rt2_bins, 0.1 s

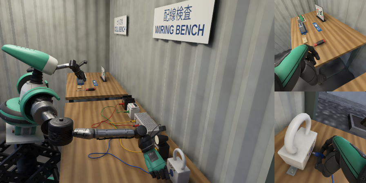R 466 -760 28, 38 -11 -92, -26 -97 1, 2, tips 19 33 107, 18 57 108, 7 45 63, -10 43 56, -22 42 51. L 512 406 173, 40 -15 -90, -34 -94 0, 15, tips 17 -26 107, 17 -68 108, 6 -44 74, -10 -40 66, -21 -39 59. Base. Camera -32 -1244 625, 54 79 -30, 84 -55 5

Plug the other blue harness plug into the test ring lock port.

0 128 128 128 128 128 128 255 128 128 128 128 128 128 128 128 128 128 128 128 128 128 128 128 128 128 128 128 128 214 128 128 128 128 128 128 128 128 128 128 128 128 128 128 128 128 128 128
